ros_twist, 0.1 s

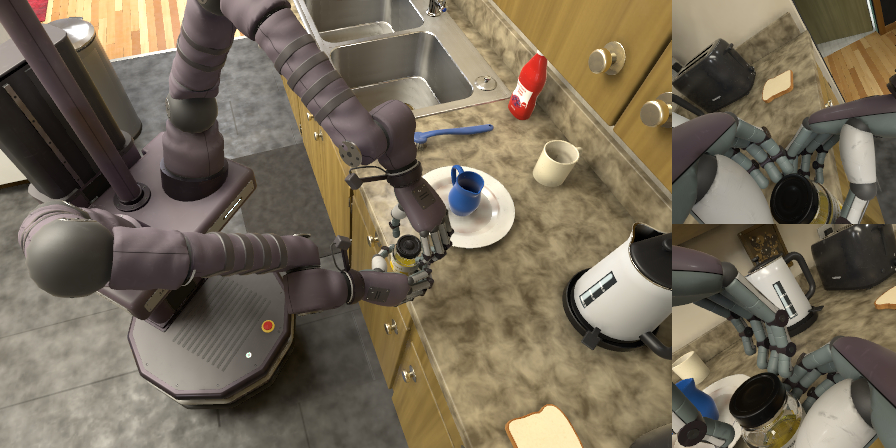R 645 129 88, 1 89 -46, 100 -2 0, 51, tips 16 8 140, 20 73 141, 4 75 141, -12 72 136, -27 69 121. L 644 128 134, -1 0 -100, -92 39 1, 56, tips 15 -6 140, 21 -78 141, 4 -77 141, -13 -78 136, -28 -81 121. Camera 755 -342 880, -29 49 -82, 88 48 -2

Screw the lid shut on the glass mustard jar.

right_twist: {linear: {x: 0.000, y: 0.000, z: 0.000}, angular: {x: 0.00, y: 0.00, z: 0.00}}
right_gripper: {position: 0.036}
right_thumb: {thumb_x: 0.000, thumb_y: 0.000, thumb_z: 0.000}
right_index: {index_x: 0.000, index_y: 0.000, index_z: 0.000}
right_middle: {middle_x: 0.000, middle_y: 0.000, middle_z: 0.000}
right_ring: {ring_x: 0.000, ring_y: 0.000, ring_z: 0.000}
right_little: {little_x: 0.000, little_y: 0.000, little_z: 0.000}
left_twist: {linear: {x: 0.000, y: 0.000, z: 0.000}, angular: {x: -0.02, y: -0.01, z: 1.42}}
left_gripper: {position: 0.056}
left_thumb: {thumb_x: 0.000, thumb_y: 0.000, thumb_z: 0.000}
left_index: {index_x: 0.000, index_y: 0.000, index_z: 0.000}
left_middle: {middle_x: 0.000, middle_y: 0.000, middle_z: 0.000}
left_ring: {ring_x: 0.000, ring_y: 0.000, ring_z: 0.000}
left_little: {little_x: 0.000, little_y: 0.000, little_z: 0.000}
